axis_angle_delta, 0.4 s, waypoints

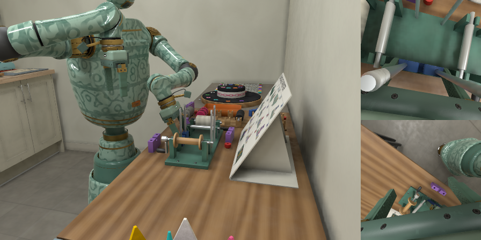R 363 -330 260, 0 0 -100, -90 43 0, 110. L 454 -90 49, 41 11 -91, 26 -97 0, 89. Base. Camera 979 -952 424, -50 81 -30, 85 52 -3

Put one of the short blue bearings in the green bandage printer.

right position: 0.0 0.0 0.0
left position: 0.0 0.0 -0.2; rotation: -0.82 0.34 0.46 0.1; gripper: 8.1
base: 0.0 0.0 0.0
